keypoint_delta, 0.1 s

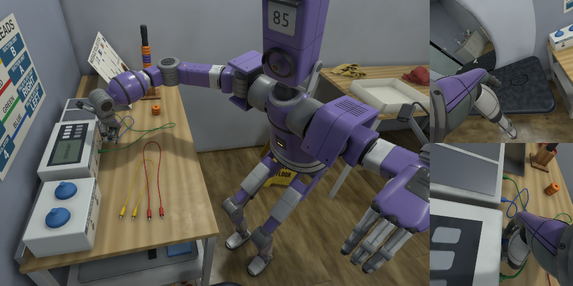R -401 710 801, -16 90 -40, 14 42 90, 0, tips 10 39 104, 18 60 106, 6 45 63, -10 43 56. L 281 352 219, 0 100 0, 78 0 62, 96, tips 15 12 123, 21 -106 124, 4 -106 125, -13 -107 122. Base. Camera 1517, 5 64 76, 100 -8 0

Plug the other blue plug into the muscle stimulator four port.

R506500501501500499501500499t505513493i503484488m500500500r500499501 L500500500
